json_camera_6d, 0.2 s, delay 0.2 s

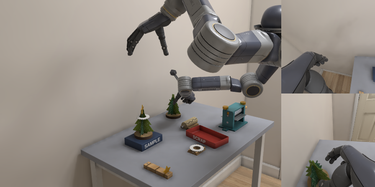R 207 40 1650, -38 58 72, 77 -24 59, 52, tips 15 14 124, 24 81 126, 6 80 125, -10 40 66, -21 39 59. L 26 -142 1027, -3 90 44, 100 6 -4, 96, tips 15 12 123, 21 -106 124, 4 -106 125, -13 -107 122, -28 -104 102. Base. Camera 652, -4 -95 -31
{"right": {"position": [0.207, 0.040, 1.650], "rotation": [-0.520, -0.778, 0.352, 0.767, -0.244, 0.594], "gripper": 0.052, "thumb": [0.015, 0.014, 0.124], "index": [0.024, 0.081, 0.126], "middle": [0.006, 0.080, 0.125], "ring": [-0.010, 0.040, 0.066], "little": [-0.021, 0.039, 0.059]}, "left": {"position": [0.026, -0.142, 1.027], "rotation": [0.066, -0.440, 0.896, 0.997, 0.060, -0.044], "gripper": 0.096, "thumb": [0.015, 0.012, 0.123], "index": [0.021, -0.106, 0.124], "middle": [0.004, -0.106, 0.125], "ring": [-0.013, -0.107, 0.122], "little": [-0.028, -0.104, 0.102]}, "base": [0.000, 0.000, 0.000]}

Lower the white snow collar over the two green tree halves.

{"right": {"position": [0.224, 0.041, 1.592], "rotation": [-0.647, -0.722, 0.245, 0.612, -0.302, 0.731], "gripper": 0.075, "thumb": [0.015, 0.002, 0.124], "index": [0.023, 0.092, 0.126], "middle": [0.006, 0.092, 0.125], "ring": [-0.010, 0.040, 0.066], "little": [-0.021, 0.039, 0.059]}, "left": {"position": [0.027, -0.142, 1.027], "rotation": [0.066, -0.440, 0.896, 0.997, 0.062, -0.043], "gripper": 0.096, "thumb": [0.015, 0.012, 0.123], "index": [0.021, -0.106, 0.124], "middle": [0.004, -0.106, 0.125], "ring": [-0.013, -0.107, 0.122], "little": [-0.028, -0.104, 0.102]}, "base": [0.000, 0.000, 0.000]}
